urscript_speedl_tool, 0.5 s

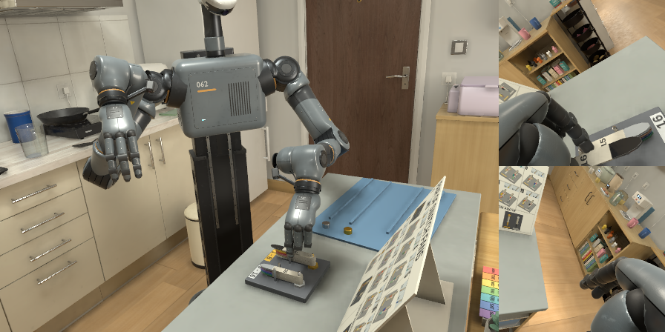R -283 272 807, 0 100 0, 28 0 -96, 96, tips 17 -13 122, 29 106 123, 6 107 125, -18 107 121. L 73 510 794, -4 100 -1, 29 2 96, 4, tips 16 -32 124, 25 -59 125, 6 -44 70, -13 -40 62. Base. Camera 596, -3 34 94, 100 7 0

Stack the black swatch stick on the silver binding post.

speedl(in_tool([0.000, 0.000, 0.000, 0.00, 0.00, 0.00]), a=5) # right
rq_move(0) # right
set_thumb([0.000, 0.000, 0.000]) # right
set_index([0.000, 0.000, 0.000]) # right
set_middle([0.000, 0.000, 0.000]) # right
set_ring([0.000, 0.000, 0.000]) # right
speedl(in_tool([0.032, -0.044, 0.038, 0.00, -0.01, -0.01]), a=5) # left
rq_move(255) # left
set_thumb([0.000, 0.000, 0.000]) # left
set_index([0.000, 0.000, 0.000]) # left
set_middle([0.000, 0.000, 0.000]) # left
set_ring([0.000, 0.000, 0.000]) # left
set_base([0.000, 0.000, 0.000])
